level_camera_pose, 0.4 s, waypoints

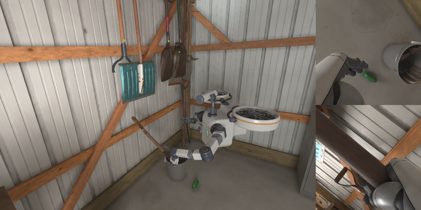R 241 761 1699, -54 -18 -82, -80 -19 57, 0, tips 37 75 88, 19 36 105, 5 33 72, -9 29 68, -19 28 85. L 124 906 1221, 48 36 80, 50 -86 8, 96, tips 15 12 123, 21 -106 124, 4 -106 125, -13 -107 122, -28 -104 102. Camera 1533, -2 31 95, 100 5 0
R560690675446482418420481557000t500500500i500500500m500500500r500500500l500500500 L531726555548536580550414508096t500500500i500500500m500500500r500500500l500500500

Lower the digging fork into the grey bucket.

R561693675445485418420480557000t499515477i498493494m500501497r500501497l502499499
